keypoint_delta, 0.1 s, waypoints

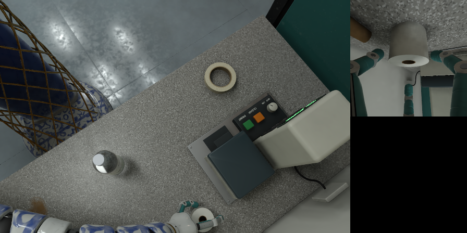R 91 868 -104, 65 74 13, 19 -33 92, 90, tips 0 -56 147, 44 26 146, -44 26 146. Camera 939, 0 97 24, 100 0 0

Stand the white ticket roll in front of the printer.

R508510502500502495502497505t500501500i503502500m497502500
